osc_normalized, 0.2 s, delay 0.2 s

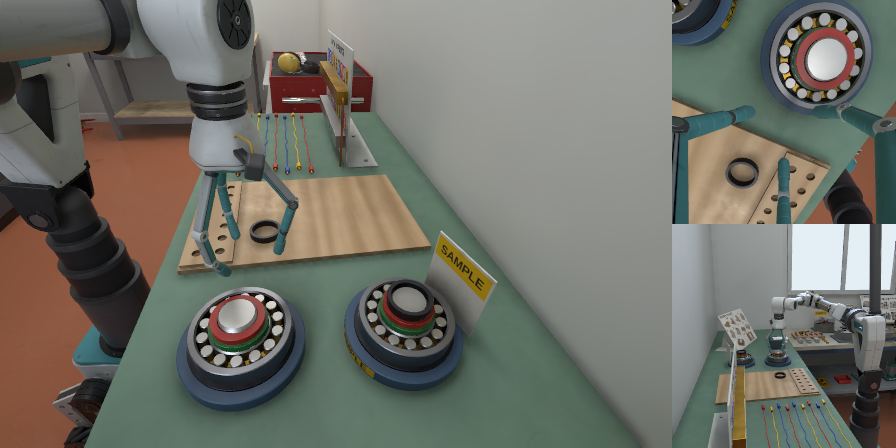R 468 -253 956, 0 0 -100, -100 -6 0, 78, tips 0 -45 200, 39 23 200, -39 22 200. Base. Camera 577 -606 1270, 5 80 -60, 100 -4 3

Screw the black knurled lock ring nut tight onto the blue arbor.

[-0.005, 0.278, -0.018, 0.000, 0.000, 0.000, 0.11, 0.000, 0.000, 0.000, 0.000, 0.000, 0.000, 0.000, 0.000, 0.000, 0.000, 0.000, 0.000]
